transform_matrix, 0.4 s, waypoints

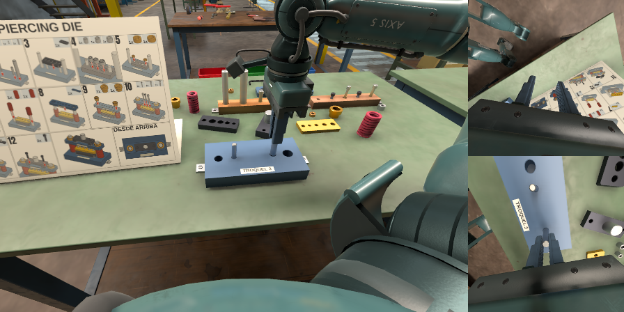R 333 -291 84, -1 0 -100, 90 -43 -1, 12. L 400 151 231, 0 0 -100, 94 35 0, 40. Base. Head -32 43. Camera 100 -44 331, 62 -39 -68, -53 -85 0
right matrix: 0.430 0.903 -0.007 0.333 0.903 -0.430 0.001 -0.291 -0.002 -0.006 -1.000 0.084; gripper: 0.012
left matrix: -0.345 0.938 -0.002 0.400 0.938 0.345 0.003 0.151 0.004 -0.001 -1.000 0.231; gripper: 0.040
base: 0.000 0.000 0.000
head: -0.558 0.751

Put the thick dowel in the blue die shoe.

right matrix: 0.209 0.978 -0.006 0.333 0.978 -0.209 -0.002 -0.291 -0.003 -0.005 -1.000 0.074; gripper: 0.000
left matrix: -0.345 0.939 -0.002 0.400 0.939 0.345 0.004 0.151 0.005 -0.001 -1.000 0.231
